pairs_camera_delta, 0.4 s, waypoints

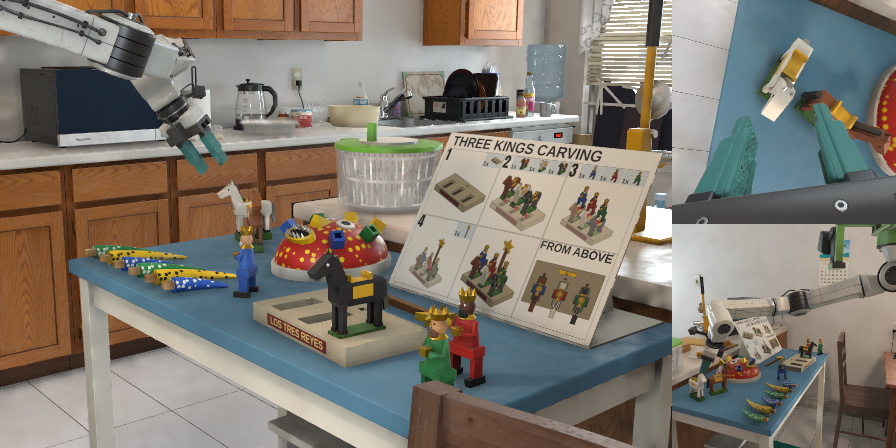R -268 -133 1802, 52 78 34, 79 -30 -54, 48. Base. Camera 403, 0 -98 -20

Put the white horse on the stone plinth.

position x=+13 y=-2 z=+3 rotation rx=+12.3 ry=+19.5 rz=+10.2 | base forward=+0 left=+0 turn_left=+0.0
